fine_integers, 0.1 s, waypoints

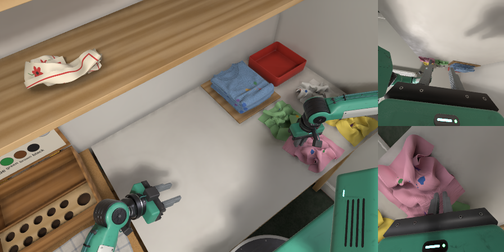R 397 -334 18, 0 1 -100, 37 93 1, 10. L 446 206 155, 5 -82 -57, 100 6 0, 42. Base. Camera 134 279 938, 52 -26 -81, -53 -84 -7
39722,-33443,1784,5849,30846,156,980,44622,20619,15493,15857,16862,-8306,4190,0,0,0

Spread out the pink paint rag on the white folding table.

39975,-32909,3023,5898,30824,140,1045,44600,20622,15510,15856,16857,-8303,4190,7,6,6
